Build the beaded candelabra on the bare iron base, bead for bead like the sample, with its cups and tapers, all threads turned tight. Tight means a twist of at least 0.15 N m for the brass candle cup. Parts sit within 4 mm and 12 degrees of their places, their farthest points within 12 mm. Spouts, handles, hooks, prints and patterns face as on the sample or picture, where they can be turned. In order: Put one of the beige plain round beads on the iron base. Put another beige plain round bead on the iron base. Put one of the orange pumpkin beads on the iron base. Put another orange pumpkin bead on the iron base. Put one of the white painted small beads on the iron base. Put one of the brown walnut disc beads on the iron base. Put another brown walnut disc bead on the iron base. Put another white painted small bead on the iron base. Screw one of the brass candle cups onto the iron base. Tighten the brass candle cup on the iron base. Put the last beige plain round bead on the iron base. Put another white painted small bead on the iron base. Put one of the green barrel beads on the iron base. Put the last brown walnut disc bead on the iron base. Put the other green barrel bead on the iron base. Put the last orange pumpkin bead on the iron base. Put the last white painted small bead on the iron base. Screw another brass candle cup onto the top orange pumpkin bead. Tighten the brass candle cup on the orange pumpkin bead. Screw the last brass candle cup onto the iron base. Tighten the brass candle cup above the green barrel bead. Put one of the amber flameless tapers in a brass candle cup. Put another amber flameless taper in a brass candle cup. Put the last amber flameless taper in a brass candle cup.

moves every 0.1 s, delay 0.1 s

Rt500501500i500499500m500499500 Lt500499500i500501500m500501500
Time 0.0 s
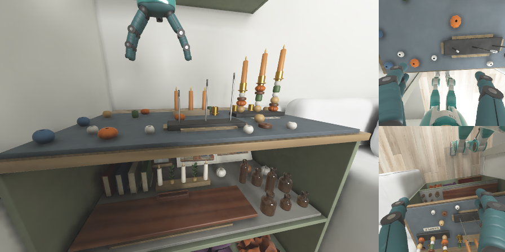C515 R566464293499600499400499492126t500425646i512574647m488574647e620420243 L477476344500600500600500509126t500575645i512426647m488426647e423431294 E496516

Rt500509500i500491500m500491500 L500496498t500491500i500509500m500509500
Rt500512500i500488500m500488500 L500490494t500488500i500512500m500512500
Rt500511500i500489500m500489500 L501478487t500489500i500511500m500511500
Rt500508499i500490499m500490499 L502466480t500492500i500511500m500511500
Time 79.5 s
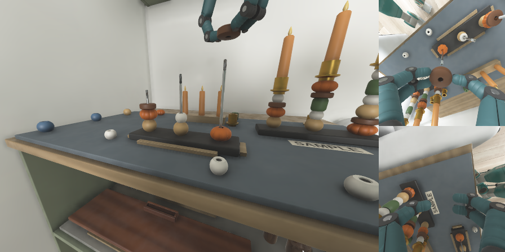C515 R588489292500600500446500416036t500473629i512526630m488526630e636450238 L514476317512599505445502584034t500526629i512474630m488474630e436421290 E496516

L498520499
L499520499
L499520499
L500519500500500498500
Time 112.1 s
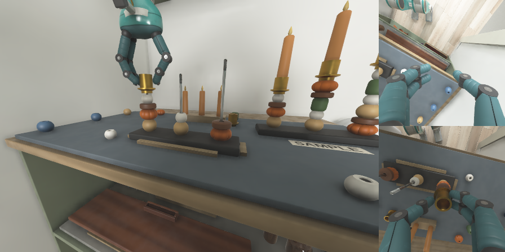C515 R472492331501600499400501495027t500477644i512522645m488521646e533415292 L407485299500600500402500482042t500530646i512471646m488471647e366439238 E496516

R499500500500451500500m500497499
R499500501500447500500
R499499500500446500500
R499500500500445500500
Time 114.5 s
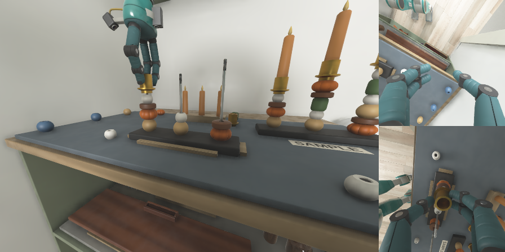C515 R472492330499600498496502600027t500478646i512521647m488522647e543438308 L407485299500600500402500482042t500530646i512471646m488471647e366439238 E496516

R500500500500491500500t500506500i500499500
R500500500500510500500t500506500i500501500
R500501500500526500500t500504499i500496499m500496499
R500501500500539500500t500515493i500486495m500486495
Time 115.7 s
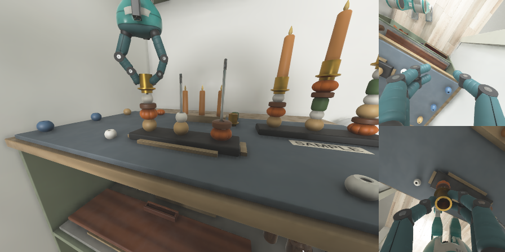C515 R471492331498600500600502500019t500482645i512519646m488519646e542432305 L407485299500600500402500482042t500530646i512471646m488471647e366439237 E496516

R501500498500553500500
R501500498500553500500e497487493
R500500498499553500500
R500500498499552500500
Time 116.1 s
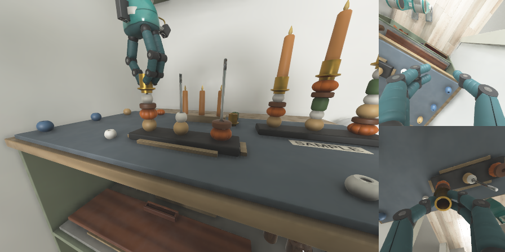C515 R471492331499600501571501429019t500482645i512518646m488519646e541427303 L407485299500600500402500482042t500530646i512471646m488471647e366439237 E496516

R500500498500552500500
R500500498500553500500
R500500498500553500500
R500500498500553500500e494488491
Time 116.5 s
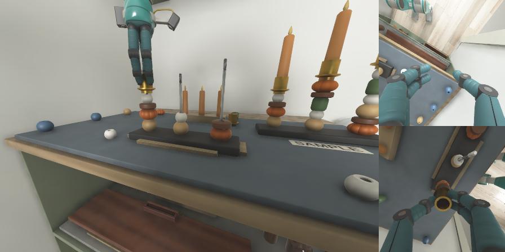C515 R471492332500600501501501400019t500482645i512518646m488519646e539424300 L407485299500600500402500482042t500530646i512471646m488471647e366439237 E496516

R500500498500553500500
R500500498500553500500
R500500498500553500500
R500501498500553500500
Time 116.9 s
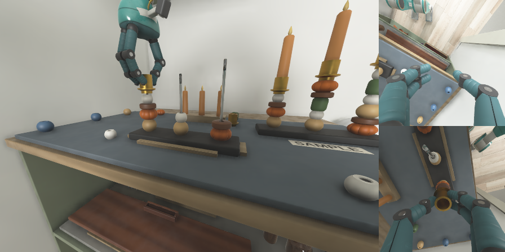C515 R472492331501600500430501429019t500482645i512518646m488519646e536420297 L407485299500600500402500482042t500530646i512471646m488471647e366439237 E496516

R500500498500552500500e496495495
R500500499500552500500
R500501499500552500500
R501501499500547500500t500530484i500476490m500477491
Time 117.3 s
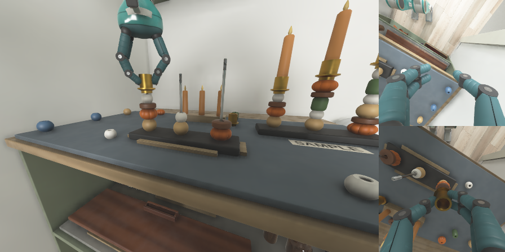C515 R472492331500600499400500498019t500482645i512518646m488519646e534417294 L407485299500600500402500482042t500530646i512471646m488471647e366439238 E496516

R501501499500539499500t500525488i500480492m500482493
R501501500500524499500t500524489i500481493
Rt500527486i500478491m500479492
R501501500500502500500t500530484i500476490m500477491
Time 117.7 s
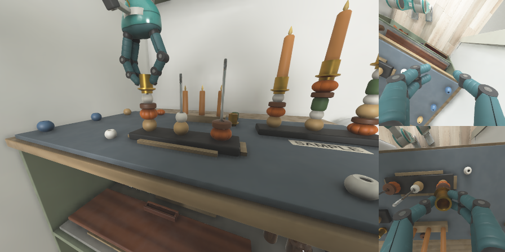C515 R472491331500600499406501535020t500482645i512519646m488519646e532415292 L407485299500600500402500482042t500530646i512471646m488471647e366439238 E496516

Rt500531483i500474489m500476490
hold
Rt500527486i500478491m500479492
Rt500512495i500490497m500491497
Rt500499500i500501500m500501500
Rt500498500i500502500m500502500
Rt500497500i500503500m500503500
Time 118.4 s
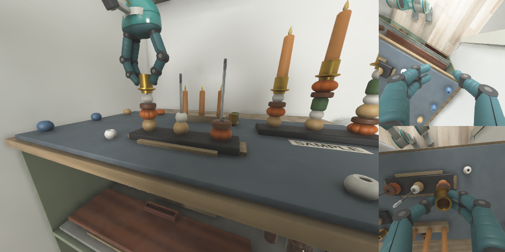C515 R472491331500600499407501536024t500480645i512521646m488521646e533415292 L407485299500600500402500482042t500530646i512471646m488471647e366439238 E496516

Rt500496500i500503500m500503500
Ri500503500m500503500
hold
R500500500500499500500m500500499
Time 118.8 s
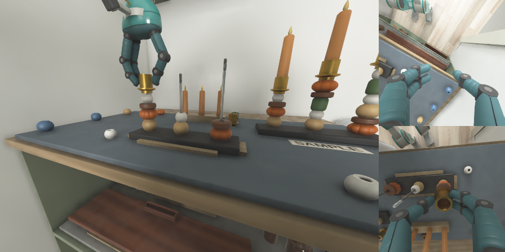C515 R472492331500600498407501536031t500477645i512524646m488525646e533415292 L407485299500600500402500482042t500530646i512471646m488471647e366439238 E496516

R500500500500488500500t500499500m500499500
R500500501500474500500t500498500m500500501
R499500501500462501500
R499500501499453501500
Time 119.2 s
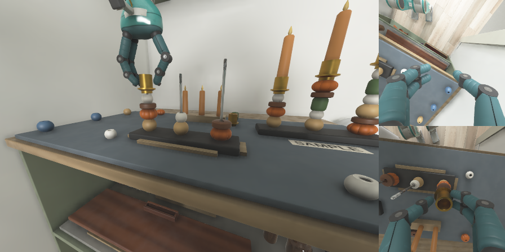C515 R472492331500600499400500503032t500475645i512524646m488525647e534417294 L407485299500600500402500482042t500530646i512471646m488471647e366439238 E496516

R499499501499448500500
R500499501500447501500
R499500501500448501500
R499500501500448501500
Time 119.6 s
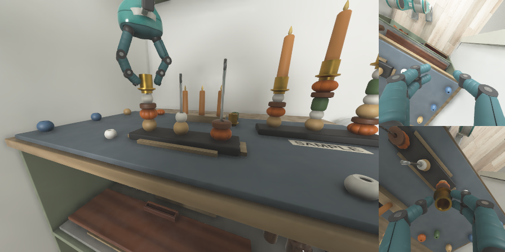C515 R472492331500600499427499432033t500475645i512524646m488525647e537421299 L407485299500600500402500482042t500530646i512471646m488471647e366439238 E496516

R499500501500447500500
R499500500500447500500
R498500500499448500500e502509505
R498500500499448501500
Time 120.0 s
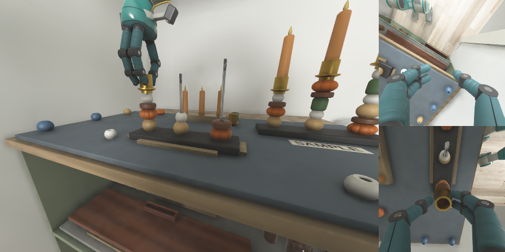C515 R471492332500600499495499400033t500475645i512525646m488525647e539426302 L407485299500600500402500482042t500530646i512471646m488471647e366439238 E496516

R498500499500447501500
R499500500500447501500
R499500500500447500500
R499500500500448500500e501507503
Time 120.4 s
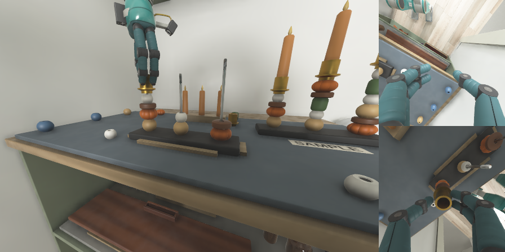C515 R471492332499600499567499426033t500475645i512525646m488525647e540430304 L407485299500600500402500482042t500530646i512471646m488471647e366439238 E496516

R499500499500448500500
R499500499500447501500
R500500498500447501500
R500500499500448500500
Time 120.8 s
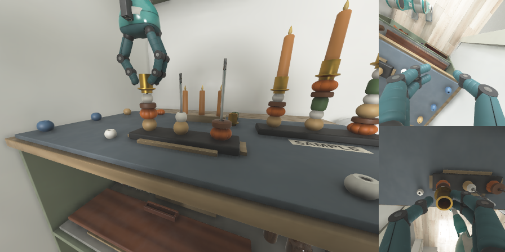C515 R471492331499600498600501495033t500475645i512525646m488525647e541434306 L407485299500600500402500482042t500530646i512471646m488471647e366439238 E496516

R500499499500447500500
R500500499500447500500e501505502
R501500499500448500500
R500500499500448500500
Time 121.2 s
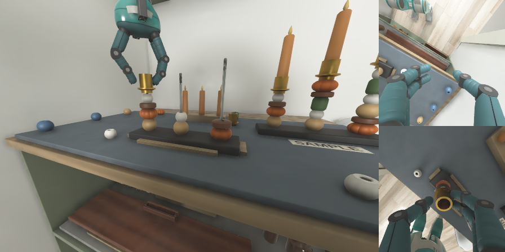C515 R471491331500600498575501566033t500475645i512525646m488525647e541436307 L407485299500600500402500482042t500530646i512471646m488471647e366439238 E496516

R500500499499447500500
R501500500499448500500t500502500i500498500m500496499
R501500500500454501500t500504500i500495500m500494499
R501500500500461501500
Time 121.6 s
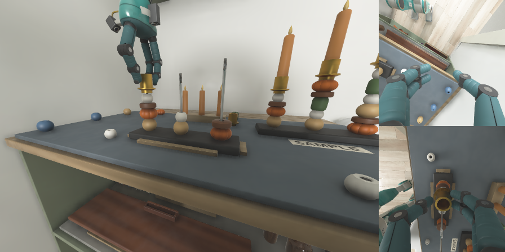C515 R471492331500600498510502599029t500476645i512523646m488522647e542440309 L407485299500600500402500482042t500530646i512471646m488471647e366439238 E496516

R500500500500476500500t500504500i500495500m500501500
Rt500504500i500495500m500501500
R499500499500510500500t500499500i500495500e499496499
R500500500500525500500t500508497i500494498m500493498
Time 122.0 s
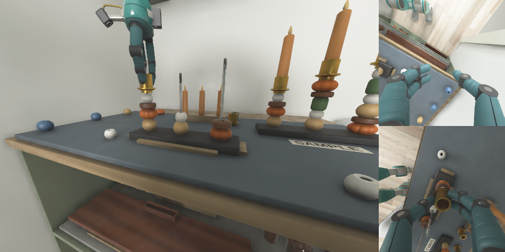C515 R471492330500600498495502600024t500479645i512519647m488522647e542440309 L407485299500600500402500482042t500530646i512471646m488471647e366439238 E496516

R500500500500538500500t500518493i500487495m500484495
R500501500500548500500t500527486i500479490m500476491
R500500500500552499500t500529484i500476489m500474489
R500500500500553499500t500529484i500476489m500473489e498490496
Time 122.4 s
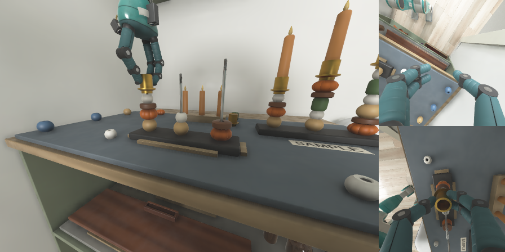C515 R471492331500600498556502583019t500482644i512517646m488521646e541439308 L407485299500600500402500482042t500530646i512471646m488471647e366439237 E496516

R500500500500553500500
R500500499500553500500t500528485
R500500499500553500500
R500500499500553500500
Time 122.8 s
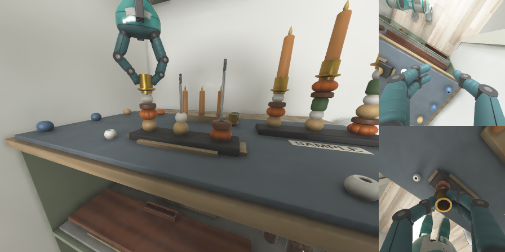C515 R471492331500600499598500519019t500483644i512516646m488521646e541435306 L407485299500600500402500482042t500530646i512471646m488471647e366439237 E496516

R500500498500553500500e500489495
R500500498500553500500
R500500498500553500500
R500500499500553500500
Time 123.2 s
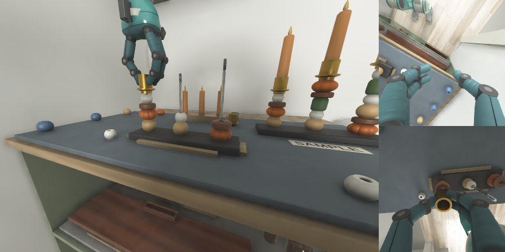C515 R471492332500600499583500445019t500483644i512516646m488521646e541431305 L407485299500600500402500482042t500530646i512471646m488471647e366439237 E496516

R499500499500553500500
R499500499500553500500
R499500499500554500500e496488493
R499500499500553500500
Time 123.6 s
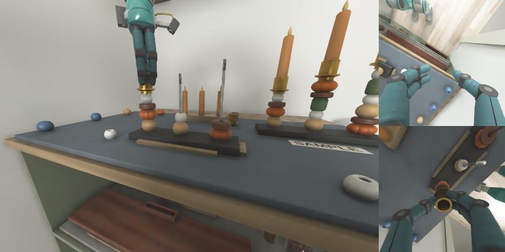C515 R472492332500600499520499402019t500483644i512516646m488521646e540427303 L407485299500600500402500482042t500530646i512471646m488471647e365439238 E496516

R499500499501553500500
R498500500501553500500
R498501500500553500500
R499501500500553500500
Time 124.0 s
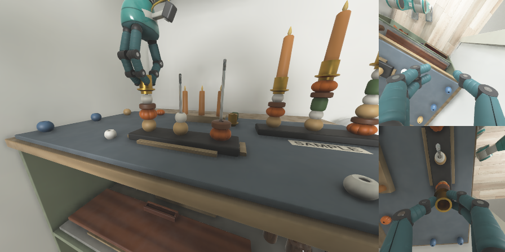C515 R472492331500600499446499416019t500483644i512516646m488521646e538423300 L407485299500600500402500482042t500530646i512471646m488471647e365439238 E496516

R499501501501554499500
R499501501501554499500e490487489
R499501501501553499500
R500501502501553499500
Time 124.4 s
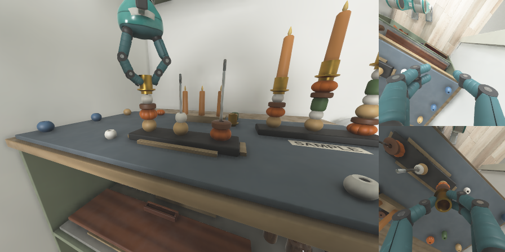C515 R472492331500600499402500479019t500483644i512516646m488521646e535418296 L407485299500600500402500482042t500530646i512471646m488471647e366439238 E496516

R500501502501548499500
R501501502500539499500
R501501503500525499500
hold
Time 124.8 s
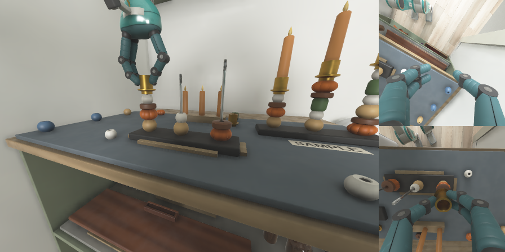C515 R471492330500600498406501534019t500482644i512516646m488521646e533416293 L407485299500600500402500482042t500530646i512471646m488471647e366439238 E496516

hold
R500500501500500500500
hold
hold
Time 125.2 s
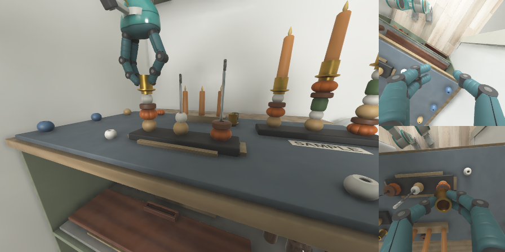C515 R471492330500600498406501535019t500482644i512516646m488521646e533415293 L407485299500600500402500482042t500530646i512471646m488471647e366439238 E496516

hold
R500500500500500500500
Ri500478490m500473488
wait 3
R500500501t500516493i500487495m500484494
R501501502t500502500i500499500m500498500
R502501503500500499500t500499500i500501500m500501500
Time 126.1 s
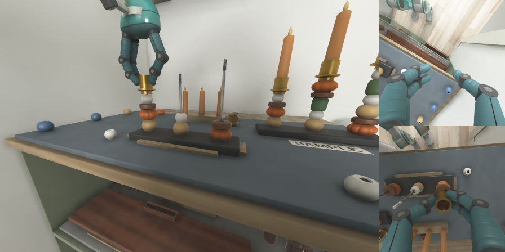C515 R471492330500600498406500535020t500481644i512516646m488521646e533415293 L407485299500600500402500482042t500530646i512471646m488471647e366439238 E496516

Rt500498500i500503500m500503500
Rt500497500i500503500m500503500
R502502502
Rt500499500m500501500
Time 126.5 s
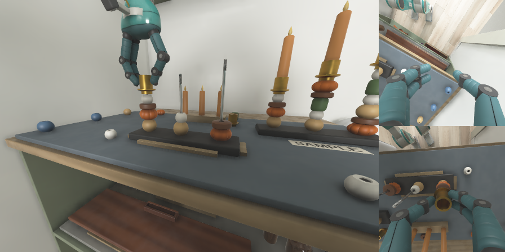C515 R472492331500600498406501535027t500478645i512521646m488524646e533416293 L407485299500600500402500482042t500530646i512471646m488471647e366439238 E496516

Ri500500499m500499500
R501500500500494500500m500499500
R501500501500481500500i500499499
R500500501500467501500i500498499
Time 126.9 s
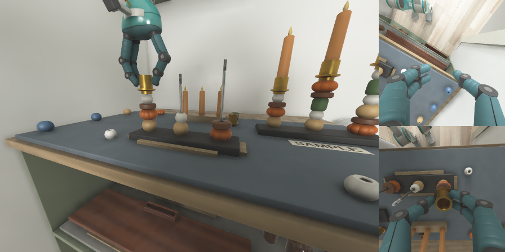C515 R472492331501600499403501523028t500478645i512523646m488524646e534416294 L407485299500600500402500482042t500530646i512471646m488471647e366439238 E496516

R500500501499456501500
R500500501499450501500i500497500
R500500501500448501500i500497500
R500500501500447501500i500496500
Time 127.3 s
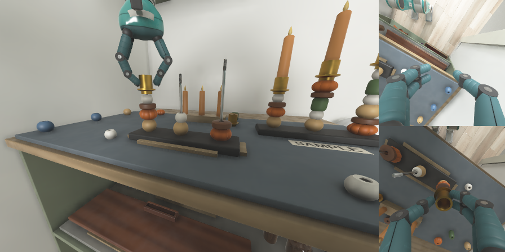C515 R472492331500600498411499455028t500478645i512522646m488523646e537420298 L407485299500600500402500482042t500530646i512471646m488471647e366439237 E496516

R500499501499447501500i500496499
R499499502499447501500
R499500502500447501500e503509506
R499500501500448501500
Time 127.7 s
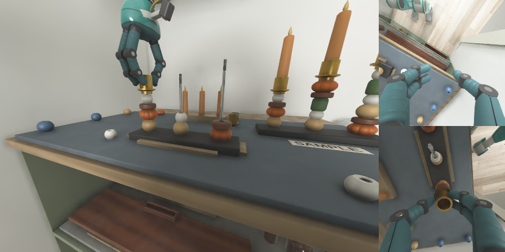C515 R472492332500600498469498405027t500478645i512521646m488524646e539425301 L407485299500600500402500482042t500530646i512471646m488471647e366439238 E496516

R499500501500448501500
R499500501500447500500
R498500501500447500500i500497499
R498500500500448501500
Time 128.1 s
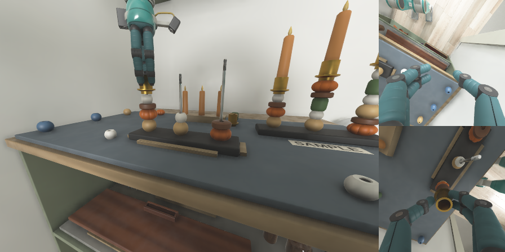C515 R472492332500600498545498411027t500478645i512521646m488524646e540430304 L407485299500600500402500482042t500530646i512471646m488471647e366439238 E496516

R498500500499448501500e500507503
R498500500499447501500
R498500499500447501500i500498500
R498500499500447501500
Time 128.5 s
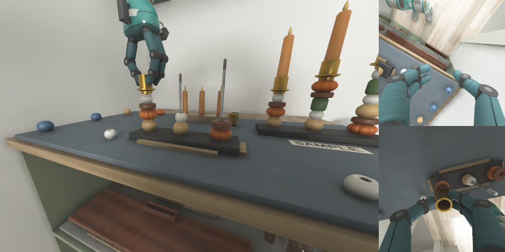C515 R471492332500600497595499468027t500478645i512520645m488524646e540433306 L407485299500600500402500482042t500530646i512471646m488471647e366439238 E496516

R498500499500447500500
R499500499500448500500
R499500499500448501500i500499500
R500500499499447501500e500504502
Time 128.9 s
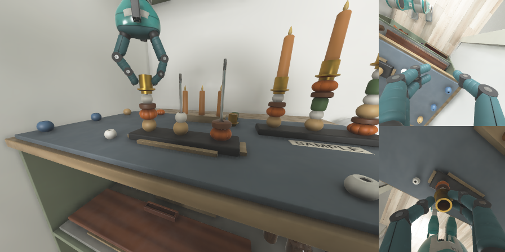C515 R471492332501600498590500543026t500478645i512519646m488524646e540437307 L407485299500600500402500482042t500530646i512471646m488471647e366439238 E496516

R500500498499447500500i500501500
R500499498500447500500
R501500499500448501500t500498500i500505501m500501500
R501500500500451501500t500503501i500497501m500496500
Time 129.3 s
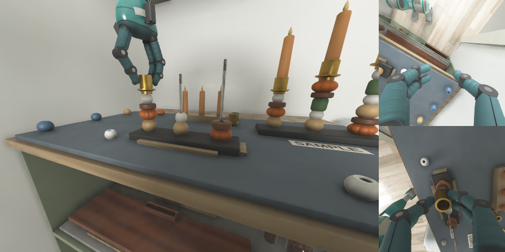C515 R471492331501600498533502594027t500478645i512520646m488524646e541439308 L407485299500600500402500482042t500530646i512471646m488471647e366439238 E496516

R501500499500458500500t500503501i500497501
R500500499500470500500m500496500
R501501500499485500500t500498500i500495500m500499500
R501501501500502500500i500494500m500501500
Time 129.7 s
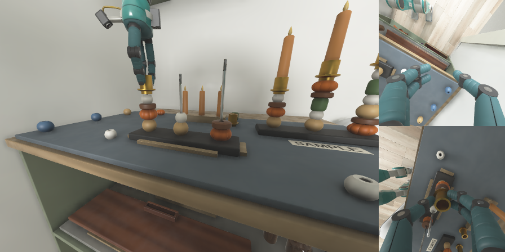C515 R471492331501600498489502599024t500478646i512518647m488521647e541441309 L407485299500600500402500482042t500530646i512471646m488471647e366439238 E496516

R500500501500520500500t500505498i500497499m500497499
R499500500500534500500t500517494i500490495m500489496
R499501500500544499500t500526489i500483492m500482493e497493497
R500500501500550499500t500527488i500480491m500479492
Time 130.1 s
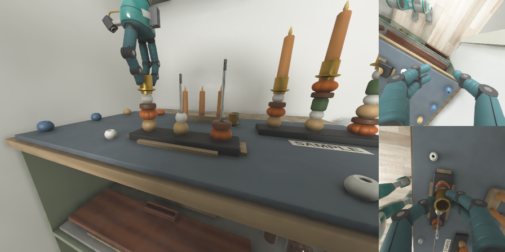C515 R471492331501600498533502595020t500481645i512515646m488520646e540440308 L407485299500600500402500482042t500530646i512471646m488471647e366439238 E496516

R500500501500553500500t500522491i500483493m500481494
R500500501501553500500
R500500501501553499500m500481493
R500500501500553499500e498491496
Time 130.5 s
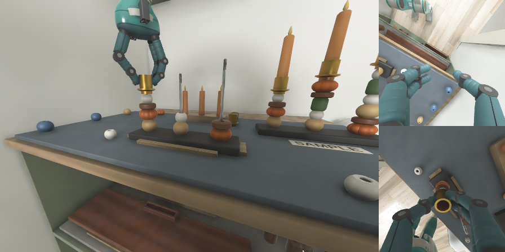C515 R471492332501600498590500544019t500482645i512515646m488521646e540437307 L407485299500600500402500482042t500530646i512471646m488471647e366439238 E496516

R500500501500552500500
R500500500500552500500t500524488i500480491m500478491
R500500500500553500500t500527486i500478490m500475490
R500500500501553499500t500530484i500476488m500473488
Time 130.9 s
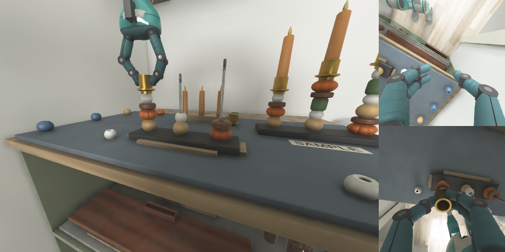C515 R471492332500600497595499468019t500482644i512515646m488521646e540434306 L407485299500600500402500482042t500530646i512471646m488471647e365439238 E496516

R500500500501552499500t500529484e498489495
R499500500500552500500
R499500500500553500500
R499500500501553499500
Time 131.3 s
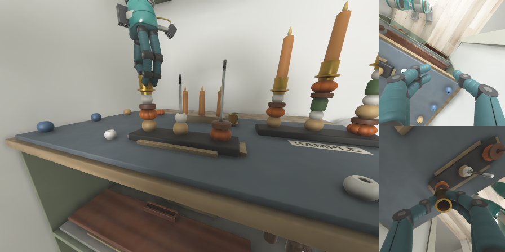C515 R472492332500600497545497411018t500483644i512515646m488521646e540430304 L407485299500600500402500482042t500530646i512471646m488471647e365439237 E496516

R499500500501553499500
R499500500501553500500e497488493
R499500500501553500500
R499500501501552499500
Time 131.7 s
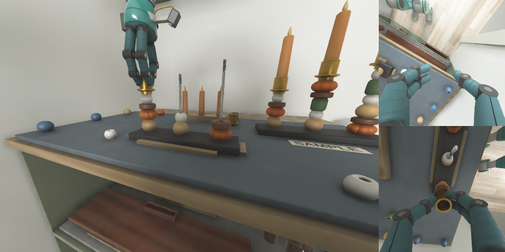C515 R472492331500600498469498405018t500483644i512515646m488521646e539425301 L407485299500600500402500482042t500530646i512471646m488471647e365439238 E496516

R499501501501552499500
R499501501501553499500
R499501502501553499500
R499501502501553499500
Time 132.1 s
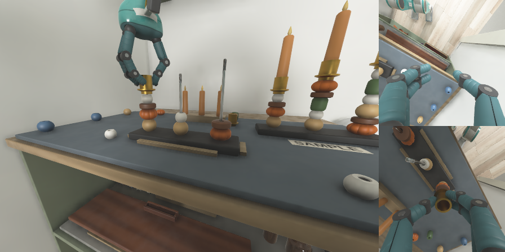C515 R472492331500600498411499454018t500482644i512515646m488521646e537421298 L407485299500600500402500482042t500530646i512471646m488471647e366439238 E496516

R500501502501553499500e491488490
R500501502501550499500
R500501502501542498500
R501501503501530498500
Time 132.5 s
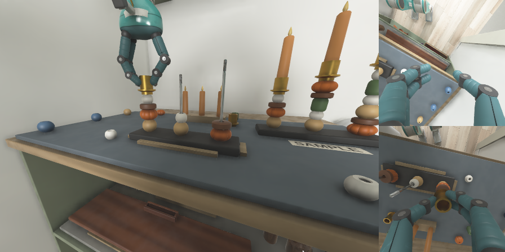C515 R471492330500600498403500523018t500482644i512515646m488521646e534417294 L407485299500600500402500482042t500530646i512471646m488471647e366439238 E496516

R502501503501515499500
hold
hold
R500500500500500500500
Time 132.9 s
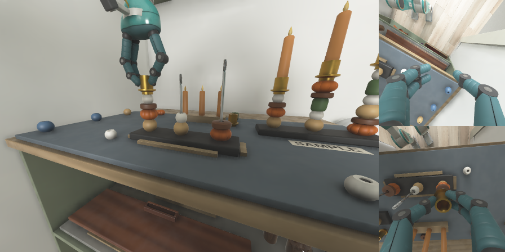C515 R471492330500600499407500536018t500482644i512515646m488521646e533416293 L407485299500600500402500482042t500530646i512471646m488471647e366439238 E496516

hold
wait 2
Rt500526487i500479490m500475489
R501501501t500512495i500490496m500488496
R502501502499500499500t500499500i500501500m500500501
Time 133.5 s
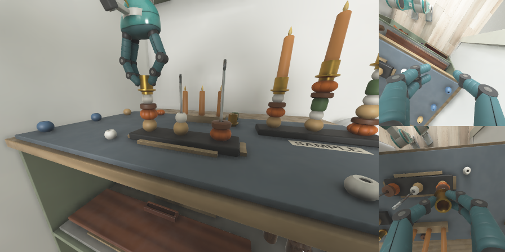C515 R471492330499600499407500536019t500482644i512515646m488521646e533416293 L407485299500600500402500482042t500530646i512471646m488471647e366439238 E496516

R503501502t500498500i500502500m500502500
Rt500498500i500502500m500503500
Rt500497500i500503500m500503500
hold
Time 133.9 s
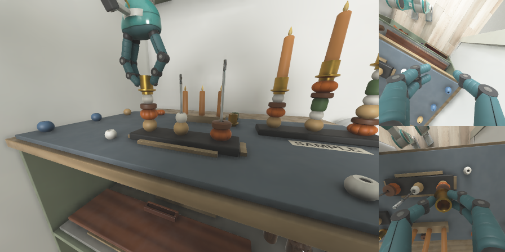C515 R472492331500600498407501536026t500479644i512519646m488524646e533416294 L407485299500600500402500482042t500530646i512471646m488471647e366439238 E496516

R501501501
R501501501500499500500
R500501500500490500500m500499500
R500500500500476500500i500499499
